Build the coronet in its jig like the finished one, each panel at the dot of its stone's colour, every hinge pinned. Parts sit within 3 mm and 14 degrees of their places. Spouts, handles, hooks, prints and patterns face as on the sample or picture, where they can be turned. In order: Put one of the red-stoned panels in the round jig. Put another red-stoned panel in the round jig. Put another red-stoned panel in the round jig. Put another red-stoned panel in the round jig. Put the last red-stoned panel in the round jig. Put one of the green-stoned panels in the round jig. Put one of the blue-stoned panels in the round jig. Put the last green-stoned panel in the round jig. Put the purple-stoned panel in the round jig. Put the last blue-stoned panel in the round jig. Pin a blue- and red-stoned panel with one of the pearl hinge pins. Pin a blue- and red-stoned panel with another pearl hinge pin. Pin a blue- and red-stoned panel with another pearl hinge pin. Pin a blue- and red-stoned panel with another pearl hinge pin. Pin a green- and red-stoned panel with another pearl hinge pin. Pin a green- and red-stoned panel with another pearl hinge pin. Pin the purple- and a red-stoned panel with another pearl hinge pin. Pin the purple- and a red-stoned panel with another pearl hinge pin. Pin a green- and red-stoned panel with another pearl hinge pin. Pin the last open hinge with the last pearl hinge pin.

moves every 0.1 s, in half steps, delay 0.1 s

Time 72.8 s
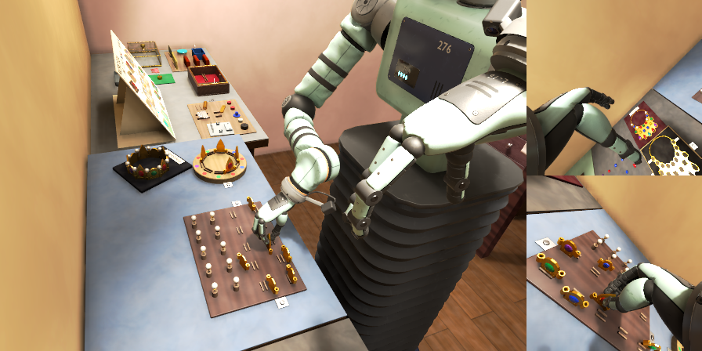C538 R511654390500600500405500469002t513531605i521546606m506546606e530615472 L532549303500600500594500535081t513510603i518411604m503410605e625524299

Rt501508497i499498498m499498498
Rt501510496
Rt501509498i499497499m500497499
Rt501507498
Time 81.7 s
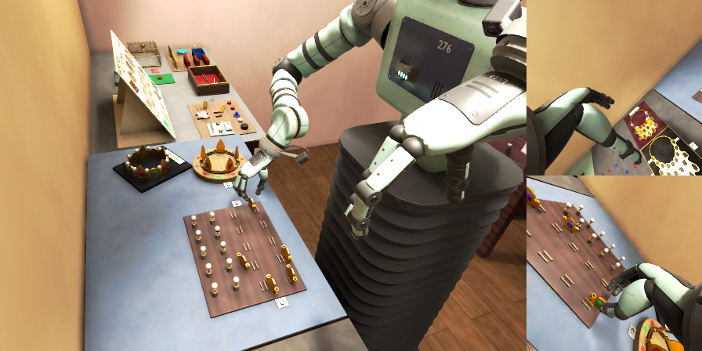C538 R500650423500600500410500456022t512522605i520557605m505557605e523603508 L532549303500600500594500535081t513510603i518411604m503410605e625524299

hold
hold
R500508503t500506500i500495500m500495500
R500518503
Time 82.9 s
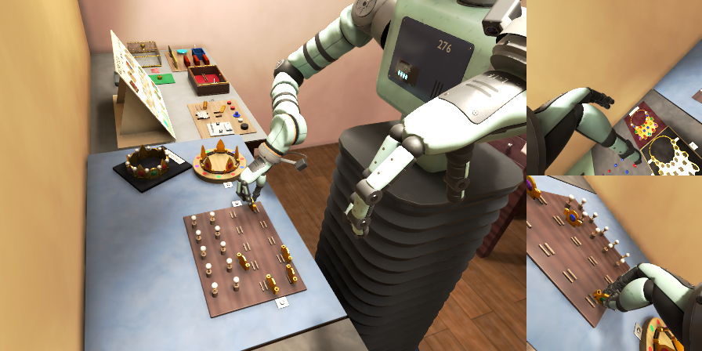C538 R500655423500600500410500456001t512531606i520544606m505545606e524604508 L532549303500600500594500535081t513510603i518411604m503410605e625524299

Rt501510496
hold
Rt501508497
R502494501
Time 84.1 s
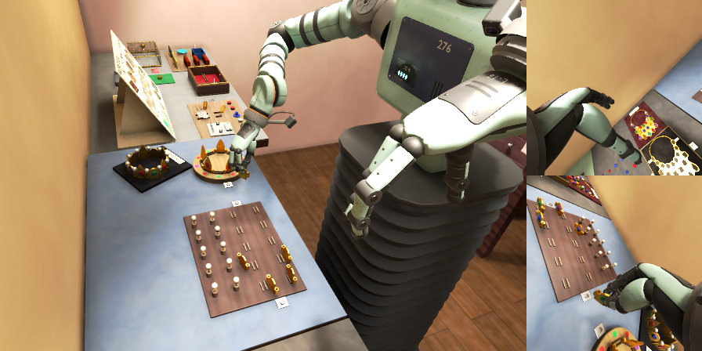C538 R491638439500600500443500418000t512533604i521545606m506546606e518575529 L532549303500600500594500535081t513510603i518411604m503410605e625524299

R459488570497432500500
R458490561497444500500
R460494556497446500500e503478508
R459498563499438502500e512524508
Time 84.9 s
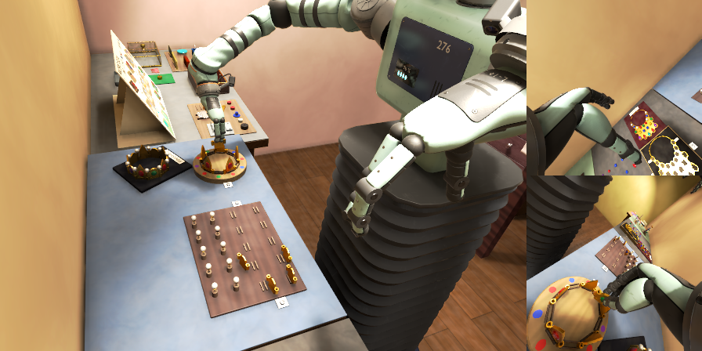C538 R472638471502600495543495410000t513532605i521545606m506546605e515568529 L532549303500600500594500535081t513510603i518411604m503410605e625524299

R465534559500454500500
R480536536503474500500
R495532515503490500500
R502520504e500522487
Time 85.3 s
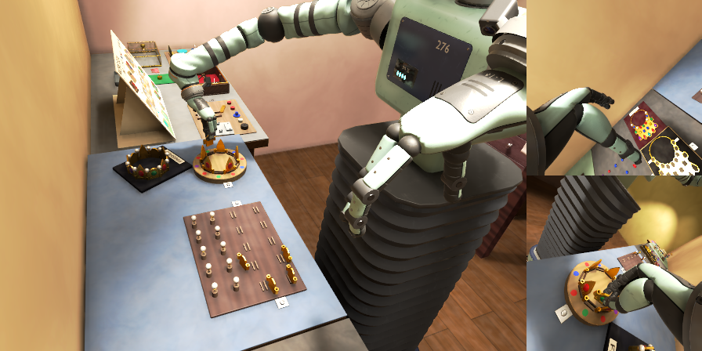C538 R466646480504600495562494422000t513532605i521545606m506546605e510575520 L532549303500600500594500535081t513510603i518411604m503410605e625524299

R503508503e502514494
hold
R501498498502500501500
R501498498
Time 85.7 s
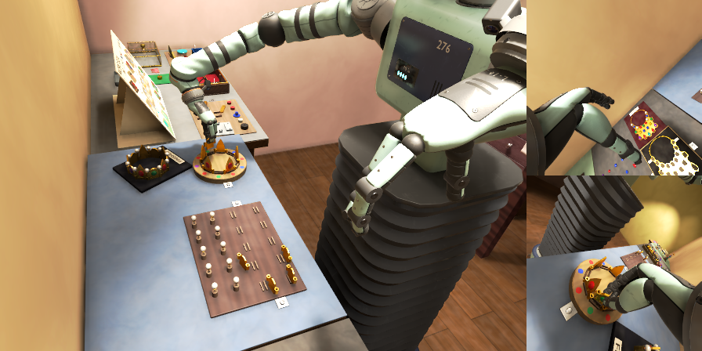C538 R467647480503600496562495422000t513532605i521545606m506546605e511576520 L532549303500600500594500535081t513510603i518411604m503410605e625524299

hold
hold
hold
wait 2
R503496500
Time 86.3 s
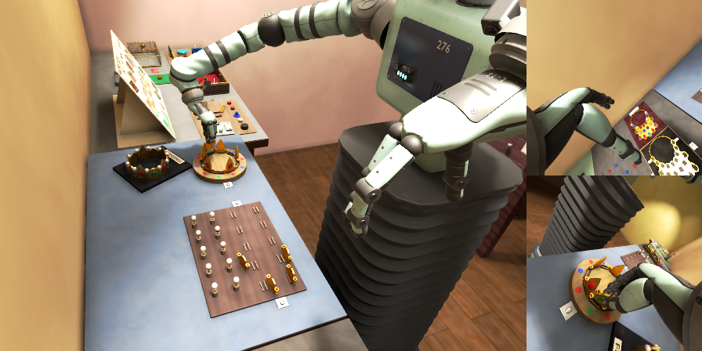C538 R467647480503600496562495422000t513532605i521545606m506546605e511576520 L532549303500600500594500535081t513510603i518411604m503410605e625524299

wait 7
R501498498502502501500
R501500498508508507500
R501502498512512510500
R503508500509510508500
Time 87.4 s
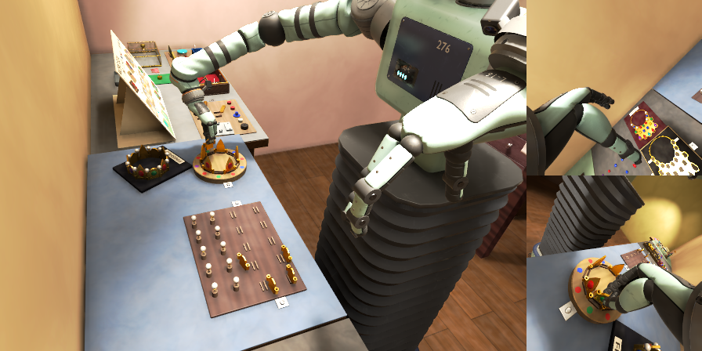C538 R466647480500600500559500419000t513532605i521545606m506546605e512575522 L532549303500600500594500535081t513510603i518411604m503410605e625524299

R504512498
R505508497
R505504494
R505504494
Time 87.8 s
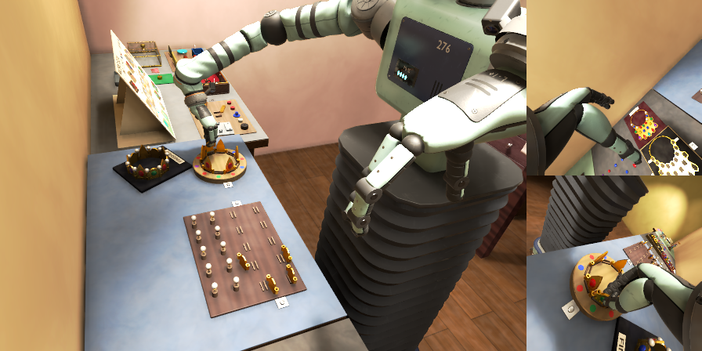C538 R467650479498600503557503418000t513532605i521545606m506546605e512576522 L532549303500600500594500535081t513510603i518411604m503410605e625524299

R505504497
R503506500
R502506501
hold
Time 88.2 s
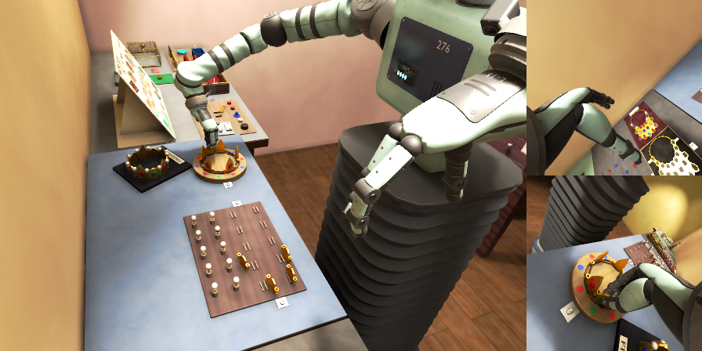C538 R467652479498600503557503418000t513532605i521545606m506546605e512577521 L532549303500600500594500535081t513510603i518411604m503410605e625524299

hold
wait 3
R503500500t501504499i499498499m499498499
Rt499500500i500499500m500499500
Rt500499500i500501500m500501500
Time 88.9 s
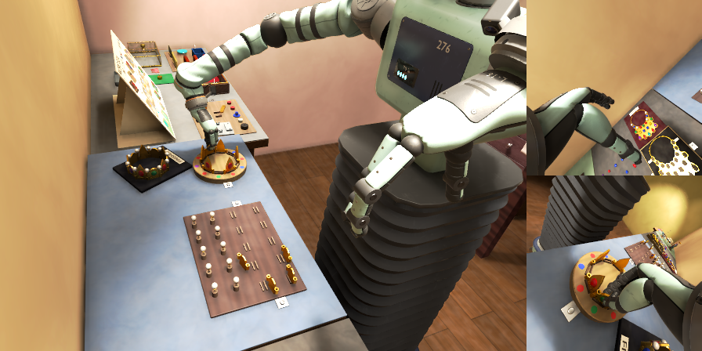C538 R467652478498600503557503418001t513532605i521545606m506546605e512577521 L532549303500600500594500535081t513510603i518411604m503410605e625524299

R502500501t500498500i500502500m500502500
Rt501498500i500503500m500503500
R502498501t501497500i500504500m500503500
R502494501t501492500i500509500m500508500
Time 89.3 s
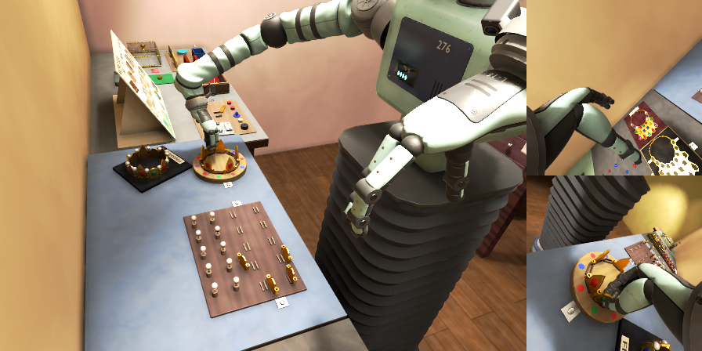C538 R467652479498600503557503418005t513530605i521547606m506548605e512578521 L532549303500600500594500535081t513510603i518411604m503410605e625524299

R503488500t500493500i500509500m500508500
R505478497
R508468491500502500500i499503500
R520466467500512500500
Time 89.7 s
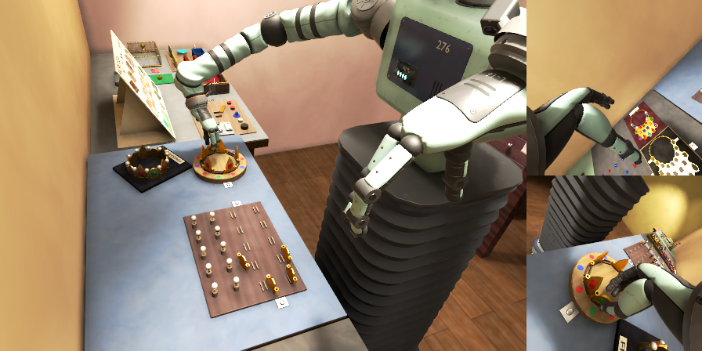C538 R468649478498600503557503418021t513523605i521556606m506556605e513575523 L532549303500600500594500535081t513510603i518411604m503410605e625524299

R534468442500522500500
R544476424498532499500
R552484415498540499500
R553492411498546499500
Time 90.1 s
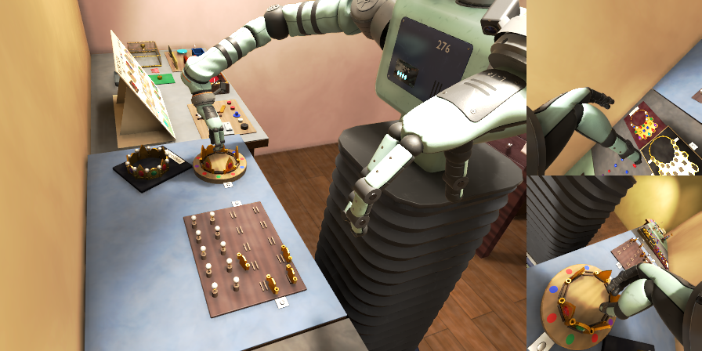C538 R475644464498600503540504408021t513522605i520556606m506557605e515572527 L532549303500600500594500535081t513510603i518411604m503410605e625524299

R554496409497550500500e497492500
R554498409497554500500e491492492
R554498409497556500500e487506481
R557496406497556500500e489530472
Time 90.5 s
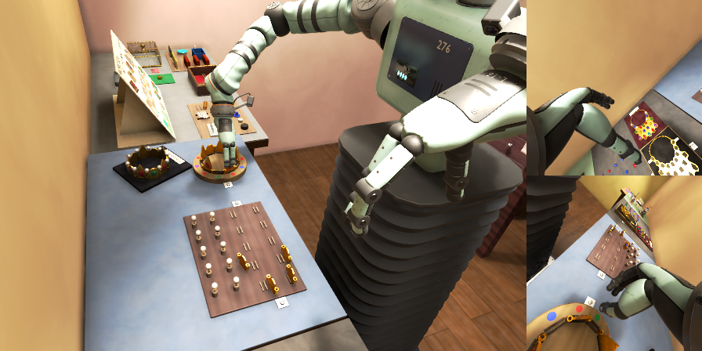C538 R486644445500600504502504400021t513522605i520556606m506557605e513572526 L532549303500600500594500535081t513510603i518411604m503410605e625524299

R557496406497556500500
R553496408497560500500
R551496410496562502500
R551498410497560503500
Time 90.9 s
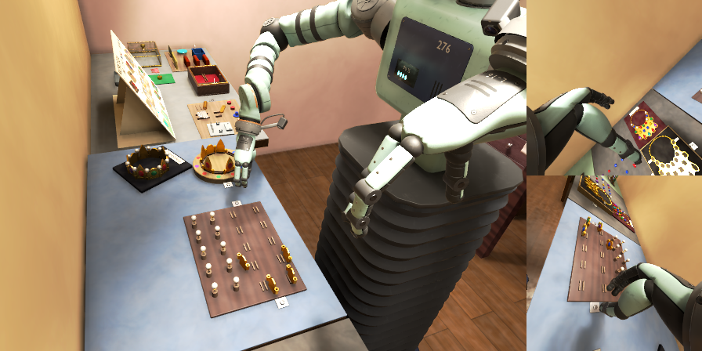C538 R498643424501600502459503409021t513522605i520556606m506557605e514588514 L532549303500600500594500535081t513510603i518411604m503410605e625524299

R551498410499558502500
R551498410499554502500
R553500411499552502500
R554504412500546503500
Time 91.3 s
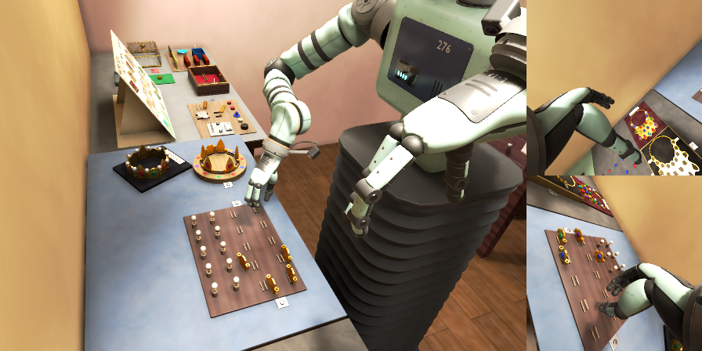C538 R509643403501600500425501433021t513522605i520557606m506557605e521608490 L532549303500600500594500535081t513510603i518411604m503410605e625524299

R552508415500540503500
R546514428502532501500
R537520445500524500500e544516424
R523524467500514500500
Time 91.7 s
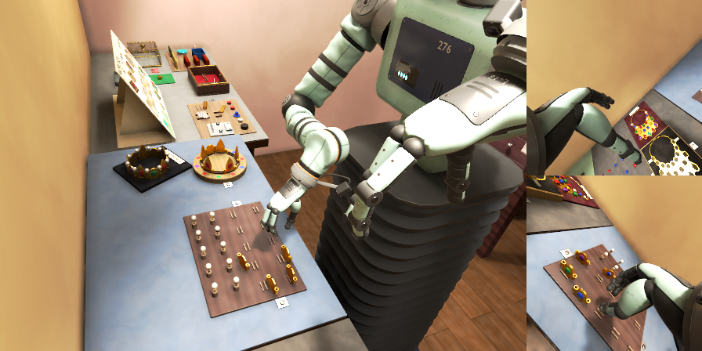C538 R519646385500600500410501457022t513522605i520557606m506557605e533616468 L532549302500600500594500535081t513510603i518411604m503410605e625524299

R510524485
R505514497
hold
hold
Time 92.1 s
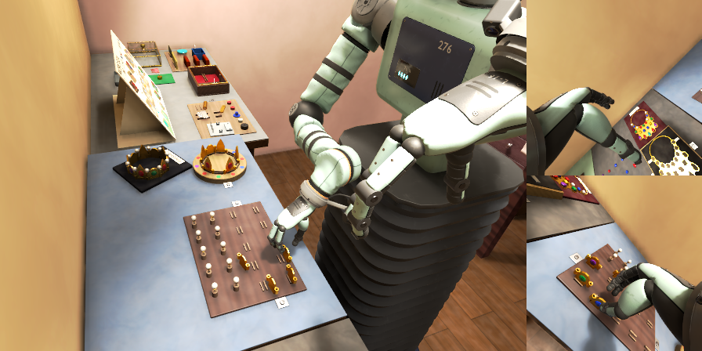C538 R522650382500600500408500461022t513522605i520557606m506557605e535616465 L532549303500600500594500535081t513510603i518411604m503410605e625524299

R500498503
hold
hold
hold
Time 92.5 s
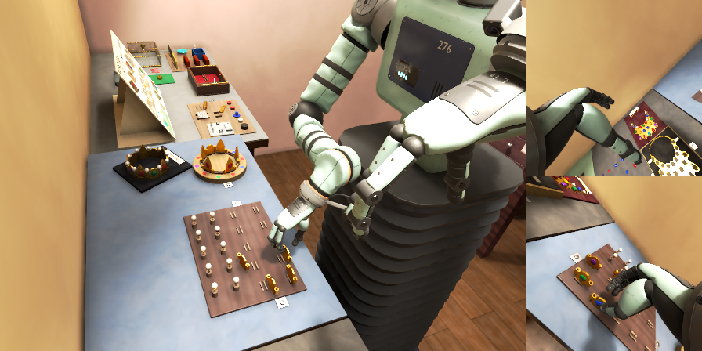C538 R521650382500600500408500461022t513522605i520557606m506557605e535616465 L532549303500600500594500535081t513510603i518411604m503410605e625524299

hold
hold
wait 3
R500508503t500507500i500494500m500495500
R500518506
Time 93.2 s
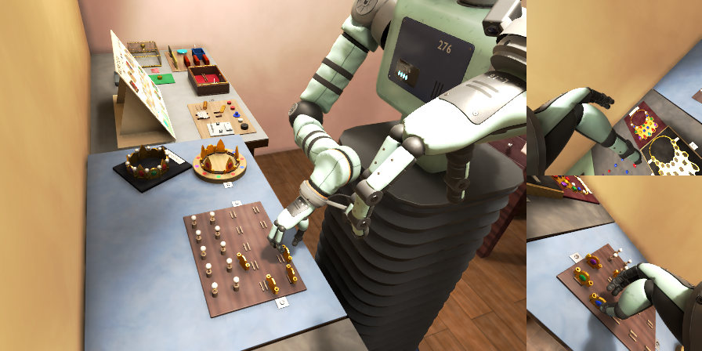C538 R521651382500600500408501461019t513523605i520555606m506556605e534616465 L532549303500600500594500535081t513510603i518411604m503410605e625524299

R500518506499500502500i500493500m500495500
R500514503t500506500i500493500m500494500
R502508501t500505500i500493500m500494500
R502502501t500506500i500493500m500494500
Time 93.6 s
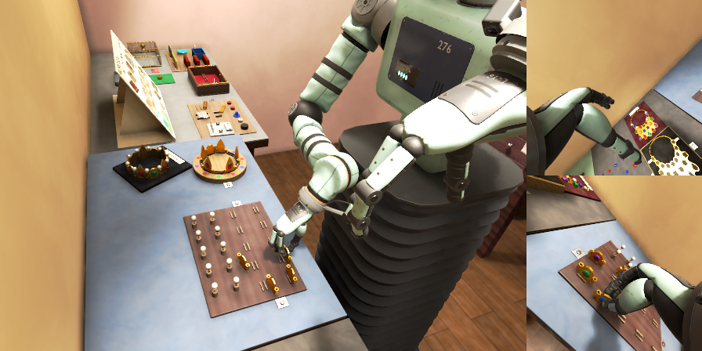C538 R521655382500600500408500461004t513531605i520547606m506548606e534617466 L532549303500600500594500535081t513510603i518411604m503410605e625524299

Rt500502499m500494499
Rt500504498m499499499
Rt501509497i499496498m499498498
Rt501511497
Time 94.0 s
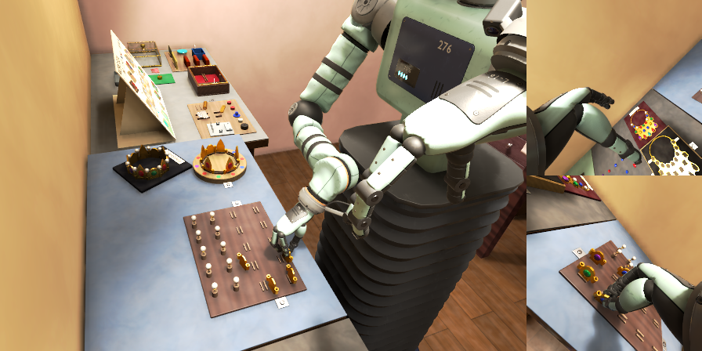C538 R521655382500600500408500461001t512531605i520543606m505546605e534617466 L532549303500600500594500535081t513510603i518411604m503410605e625524299

hold
Rt502509497
Rt502509497m500497499
R500496503
